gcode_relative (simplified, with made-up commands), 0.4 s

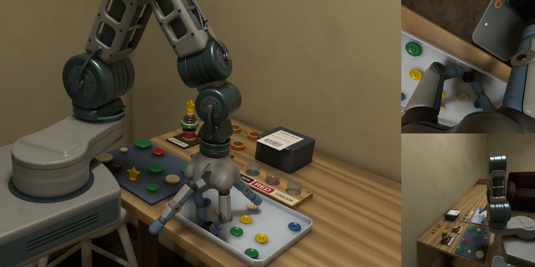R 302 -220 22, 0 0 -100, 26 97 0, 30, tips 0 -24 158, 124 0 138, 0 25 158, -125 0 138. Base. Camera -289 -740 560, 66 63 -40, 71 -70 6

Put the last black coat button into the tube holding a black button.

G91 G1 X0.2 Y-0.6 Z-0.1 A0.0 B0.0 C0.0 S13.0
M100 (thumb) 0.0 9.4 0.1
M100 (middle) 0.0 -9.9 -0.1
